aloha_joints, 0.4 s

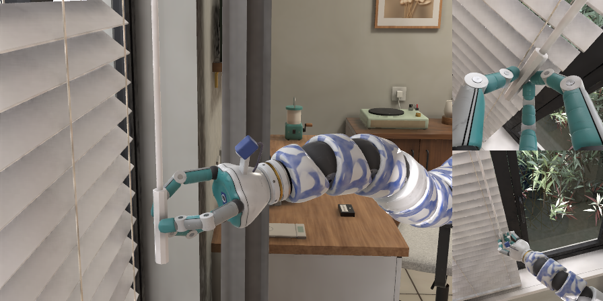R joints -103 15 10 19 -15 -16 117, 170 772 1216, 27 95 -18, 96 -27 -1, 12, tips 0 -21 147, 9 7 144, -8 7 143. Torso joints 677. Camera -456 1220 1503, 72 -65 -25, -67 -75 0
[-1.796, 0.266, 0.171, 0.336, -0.264, -0.285, 2.036, 0.08, 0.000, -0.021, 0.147, 0.009, 0.007, 0.144, -0.008, 0.007, 0.143, 0.677]

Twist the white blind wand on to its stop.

[-1.994, 0.317, 0.190, 0.253, -0.803, -0.335, 2.506, 0.00, 0.000, -0.004, 0.139, 0.008, -0.004, 0.141, -0.008, -0.001, 0.141, 0.677]
